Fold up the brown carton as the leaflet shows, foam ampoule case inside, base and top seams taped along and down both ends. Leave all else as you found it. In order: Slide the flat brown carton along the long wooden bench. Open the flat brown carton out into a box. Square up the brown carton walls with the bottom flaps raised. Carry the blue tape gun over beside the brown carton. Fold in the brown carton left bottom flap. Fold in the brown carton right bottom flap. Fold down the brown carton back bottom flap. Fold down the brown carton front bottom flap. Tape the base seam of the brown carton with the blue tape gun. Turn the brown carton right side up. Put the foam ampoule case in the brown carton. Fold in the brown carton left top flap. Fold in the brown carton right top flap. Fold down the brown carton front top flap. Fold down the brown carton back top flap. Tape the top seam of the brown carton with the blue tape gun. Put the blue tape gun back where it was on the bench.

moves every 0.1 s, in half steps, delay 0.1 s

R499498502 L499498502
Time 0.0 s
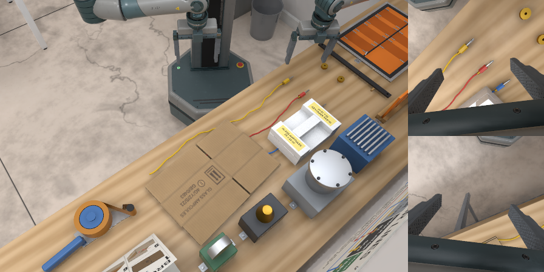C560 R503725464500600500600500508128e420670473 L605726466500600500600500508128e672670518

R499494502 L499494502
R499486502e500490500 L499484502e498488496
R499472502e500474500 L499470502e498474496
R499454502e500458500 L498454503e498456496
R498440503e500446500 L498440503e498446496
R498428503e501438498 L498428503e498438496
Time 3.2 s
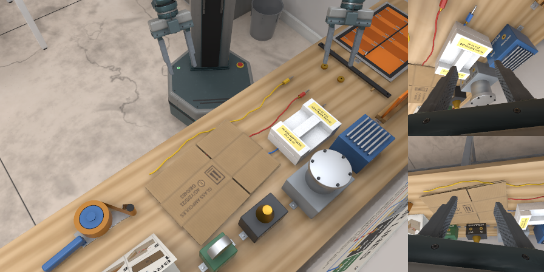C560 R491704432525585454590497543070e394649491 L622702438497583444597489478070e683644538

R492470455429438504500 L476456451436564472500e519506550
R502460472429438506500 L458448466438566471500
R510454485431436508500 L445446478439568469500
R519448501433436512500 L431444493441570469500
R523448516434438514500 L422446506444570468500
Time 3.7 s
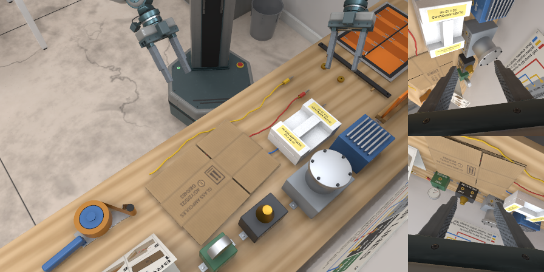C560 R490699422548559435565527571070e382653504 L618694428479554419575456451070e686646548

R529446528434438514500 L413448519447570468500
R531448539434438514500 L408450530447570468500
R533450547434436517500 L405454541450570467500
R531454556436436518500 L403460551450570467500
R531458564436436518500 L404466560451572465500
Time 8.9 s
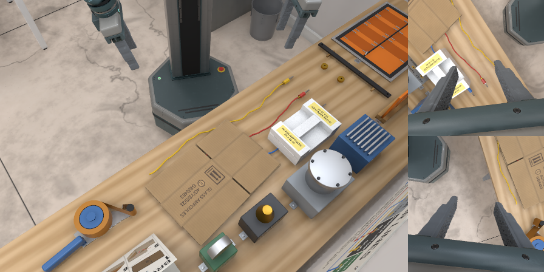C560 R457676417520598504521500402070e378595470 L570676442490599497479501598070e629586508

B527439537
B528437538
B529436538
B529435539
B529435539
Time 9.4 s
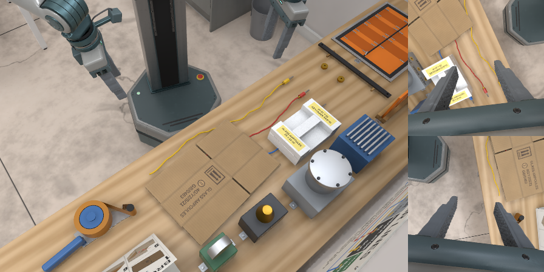C560 R450676391519598507535500406070e365595432 L558676431490599496465501594070e608586506

B529435539
L500498503 B528437538
B527439537
B526441536
B525444534
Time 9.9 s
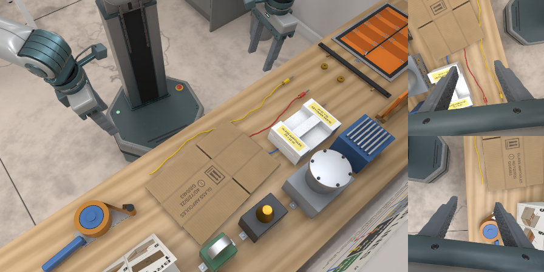C560 R447676363518598510548500412070e357595391 L549676418491599495452501588070e587586500

B523448531
R502498504 B520453528
B518458526
B516463522
B514468519
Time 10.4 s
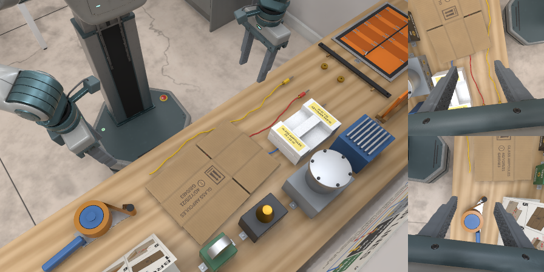C560 R448676341517598512558500418070e356595358 L543676408492599494443501582070e571586493

B511475515
B508481511
B505488507
B502494504
hold
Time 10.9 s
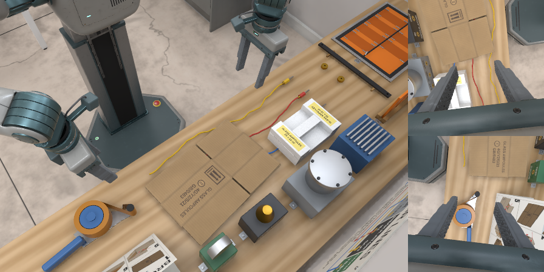C560 R449676333516598513561500421070e356595343 L541676403492599493439500579070e564586489

hold
hold
hold
hold
hold
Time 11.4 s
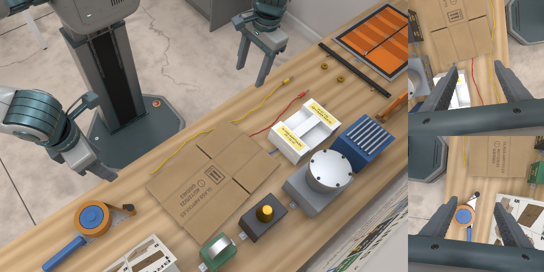C560 R450676333516598513561500421070e356595343 L541676404492599493439501579070e564586489

hold
hold
R526540508 L505542493499500502500
R552586510500498500500e561554469 L508586481498498503500
R574622513 L514622473497498505500e530590460
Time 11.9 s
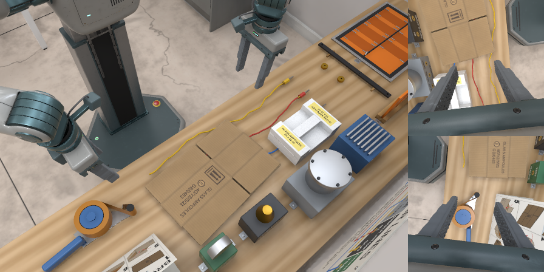C560 R451679334516598512561500421070e357595343 L541679403492599493439501579070e564587488

R584634513 L517634468497498505500e530602460
R586636517 L517636468495498504500e526602460
R585636518498498499500 L512636472495498504500e519596459
R582636519 L512634472494496505500e511588454
R583636517 L512636472e508592454
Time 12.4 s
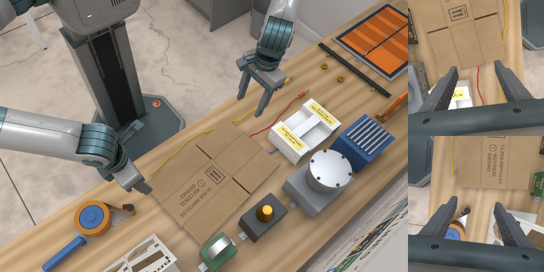C560 R468706336515598513562501422070e376608336 L544706396488599491438500578070e569604480

R583638517500498497500 L515636469495496504500e503594453
R584638516 L513638468495498504500e501602454
R584638516500498497500 L513638468494498505500e497602456
R580630515498498499500 L512630472
R557594513 L508592481496498502500
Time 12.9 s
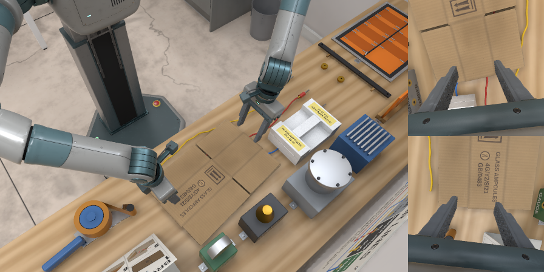C560 R485734338515598514564501423070e398624335 L547734390485598488436499577070e570623472

R531552507 L504550491
hold
hold
hold
hold
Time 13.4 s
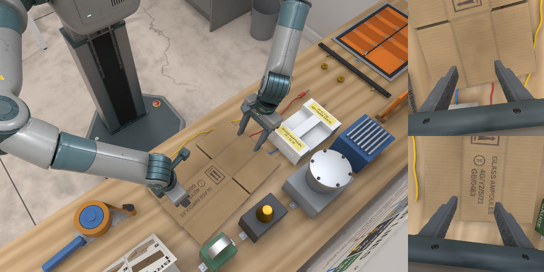C560 R491743339515598513564500423070e407633337 L548743388484598487436500577070e569631468

hold
hold
hold
L500496500
hold
L500498500
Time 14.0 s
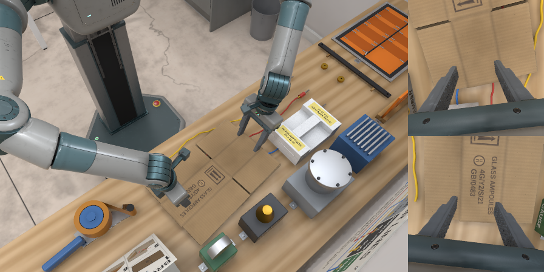C560 R491743339516598513564500423070e407633337 L548743388484598487436500577070e569631468

hold
hold
hold
R499528502 L497528500
R498556499 L497556500
R498574499 L497574500
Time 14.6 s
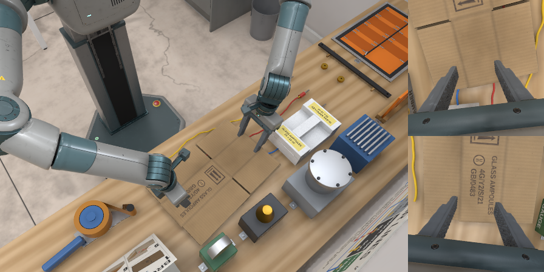C560 R491745339516598513564500423070e407633337 L548745387484598487436500577070e569632468

R498572499 L498572499
R497560500 L500558500
R497546500 L499546502
R497528500 L498528503
hold
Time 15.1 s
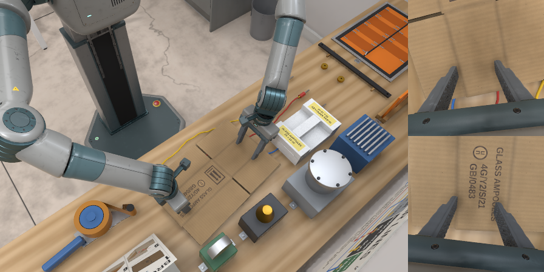C560 R491758339516598513564500423070e409643338 L548758387484598487436500577070e568642465

hold
hold
L499504502
R495504504 L496506502
R476506513500502500500 L479506509500502500500
R454506524500504500500 L460504516500504500500e503514510
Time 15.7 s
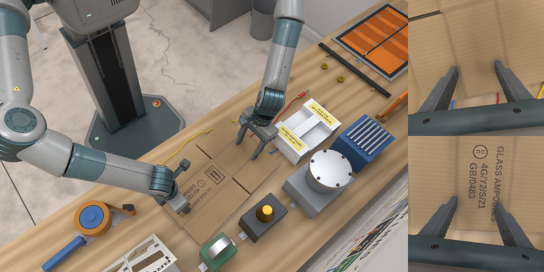C560 R491759339516598513564500423070e410644338 L548759387484598487436500577070e567643465

R433508536500504500500e447496485 L443502521500506500500
R424508539500506500500e438500483 L436502526500506500500
R422508541500506500500e433508484 L434502524500506500500
R424506539500506500500e424514486 L434504524502506501500
R424506539500506500500e428516488 L434504524500506503500e498510499
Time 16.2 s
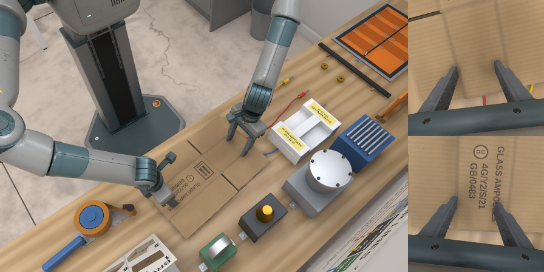C560 R479759345516598512561500421070e400642335 L538759391484598487439500579069e568643466

R426506539500506500500e435510491 L438504525499506502500e501524506
R445506530e456506493 L453502521e501522508
Re477506498 Le503518507
hold
hold
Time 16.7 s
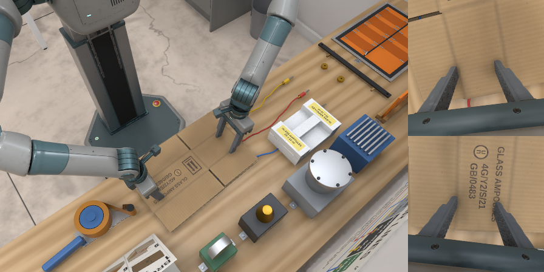C560 R469758350517598512559500419070e389643334 L529759394484598487441501581069e568644467

R494506505500500500500
hold
R493502503 L498498503
R488478499 L500474507501500498500
R484452491500498500500 L508448516
R472430473500496500500 L527430531503496495500
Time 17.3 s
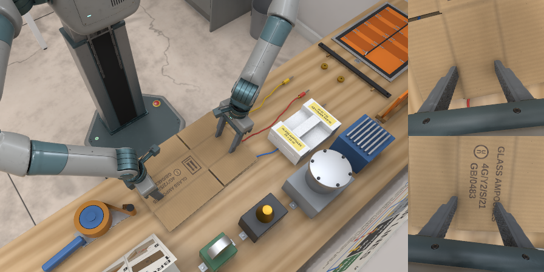C560 R468758350517598512558500419070e388643333 L529759395483598488441500581070e569644467

R458426456500494500500e446454494 L545426551507494493500
R439434437500490500500 L567434572510490490500
R431444427500490500500 L574446582511490488500
R445462442500492500500 L559464566510492490500
L533480540
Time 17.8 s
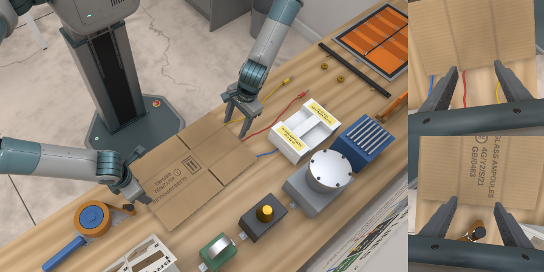C560 R459745341516598513562500422070e375635333 L539746404489599491438500578070e573633478

R486492488
hold
R498498499
hold
R499502502 L499502502
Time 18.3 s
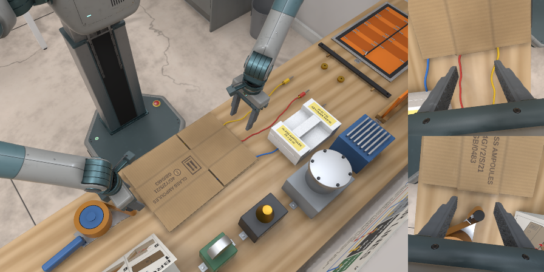C560 R455743336516598513564500423070e371634333 L543743409492599494436500577070e574631481

R500524503 L497524500
R503550502 L497550500
R505566503500498500500e520530499 L496568499e497566490
R506572502e532544500 L496572499500498500500e495568489
R506562502 L494564501
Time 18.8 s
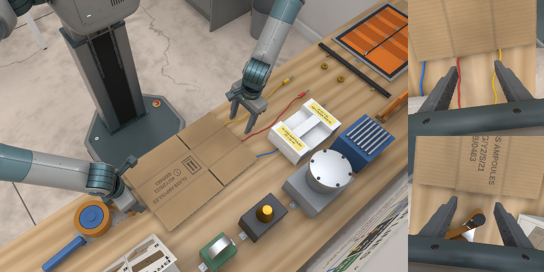C560 R456751336516598513564500423070e373637333 L543751409492599494436499577070e574636480

R504554505 L494552501
R502542504 L496542499
R500532503 L496534499
R500520503 L497522500498500499500
L499510502
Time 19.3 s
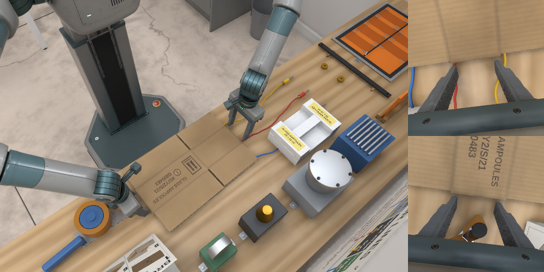C560 R457761337516598514564500423070e377644333 L542761408492599494435499576070e573645478

hold
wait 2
R499502502 L499502502
R499504502 L499504502
hold
hold
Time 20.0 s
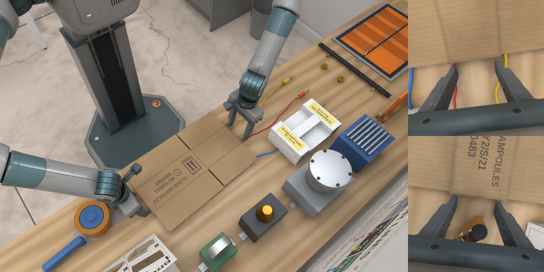C560 R457762337516598513564500423070e377645333 L542762408492599493436500576070e573646478

R500498503 L497502500
R502492504 L497498500
R505492506 L492498497
R509492509 L489498495
R511494512 L484498491
R511496512 L484498491
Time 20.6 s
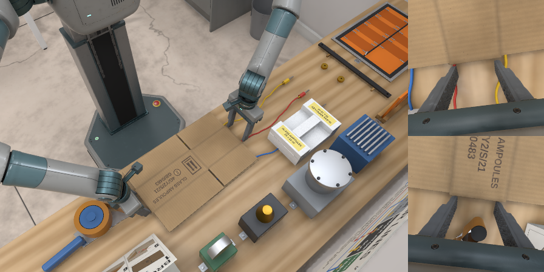C560 R458761337516598513564500423070e378645333 L542762408492599494435500576070e573646477

R508490510
R510484510 L490498493
R510478510
R512474511502500497500
R512468511505500493500
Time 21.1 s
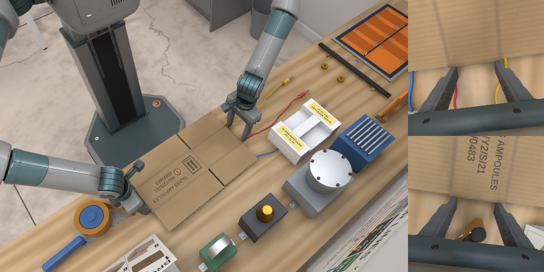C560 R458759338515598512564500423070e379643333 L541762408493600495435500576070e572646476

R512462514507500490500
R514458515511500488500
R516452516512500486500e478490499 L492498494
R519448518513500485500
R522442521512500484500 L493498495
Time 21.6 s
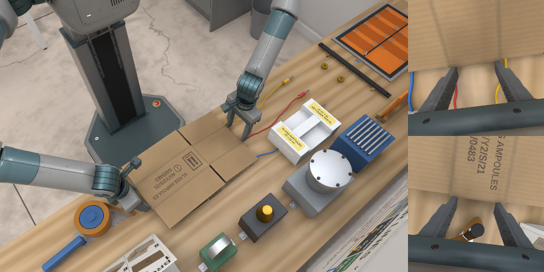C560 R459753339519597516564500424070e375641333 L541762408494600495435500576070e572646476

R526436526512500484500
R533432530512500486500
R537430534 L493498495497500505500
R544430538506500492500 L495496497493500507500
R547434545 L494496498490500510500
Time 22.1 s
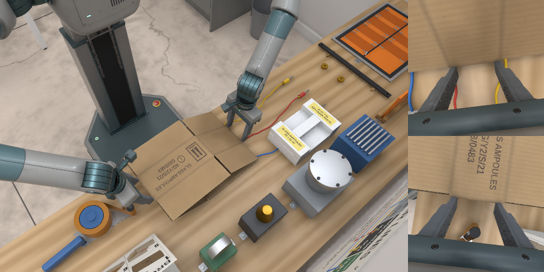C560 R463740342526594522564500423070e370637333 L541762408493600494436500576070e572646476

R550438547 L496496499488500514500
R555442551e544468499 L496494499485500518500
R556448552e556470500 L496494499481500523500
R560454554e558470501 L497494500477500525500
R562460558 L497494500477500525500
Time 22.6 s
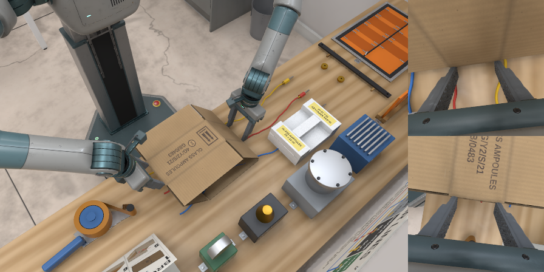C560 R472727350528593523564500423070e375630333 L541761408484598487436500577070e574648484

R563470559 L498494499477500525500
R565478560 L500494500477500525500
R568488560 L500494500477500525500
R568496560 L500494503477498525500
R568506560 L503494502477498525500
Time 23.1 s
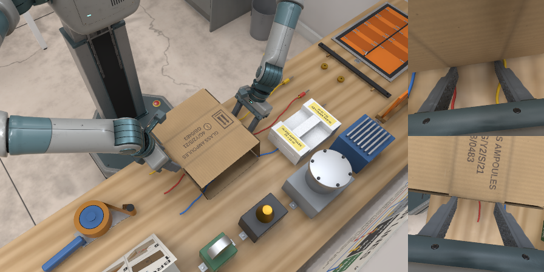C560 R485720360529593524564500423070e387626334 L541761408467590473436500577070e576654497

R566514559e583504514 L503494502477500525500
R565522558e588506518 L505496503478500524500
R561530555 L502494504478500524500
R555536551 L504496505479500522500
R550540547 L505496503479500522500
